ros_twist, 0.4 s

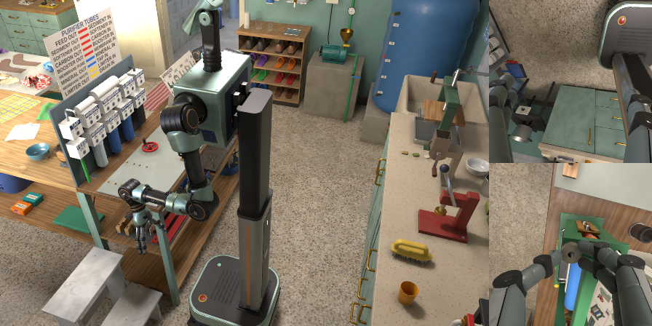R 415 -644 232, 0 0 -100, 96 27 0, 18, tips 0 -19 145, 12 16 147, -12 17 147. L 223 312 77, -36 17 -92, -5 -99 -16, 126, tips 0 75 145, 12 -74 147, -12 -74 147. Base. Camera -485 1157 1293, 27 -74 -62, -94 -34 -1

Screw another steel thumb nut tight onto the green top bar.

right_twist: {linear: {x: 0.001, y: 0.004, z: -0.001}, angular: {x: 0.00, y: 0.00, z: -2.14}}
right_gripper: {position: 0.014}
right_thumb: {thumb_x: 0.000, thumb_y: 0.003, thumb_z: -0.002}
right_index: {index_x: 0.000, index_y: 0.000, index_z: 0.000}
right_middle: {middle_x: 0.000, middle_y: -0.003, middle_z: 0.000}
left_twist: {linear: {x: 0.000, y: 0.000, z: 0.000}, angular: {x: 0.00, y: 0.00, z: 0.00}}
left_gripper: {position: 0.126}
left_thumb: {thumb_x: 0.000, thumb_y: 0.000, thumb_z: 0.000}
left_index: {index_x: 0.000, index_y: 0.000, index_z: 0.000}
left_middle: {middle_x: 0.000, middle_y: 0.000, middle_z: 0.000}
cmd_vel: {linear: {x: 0.000, y: 0.000}, angular: {z: 0.000}}
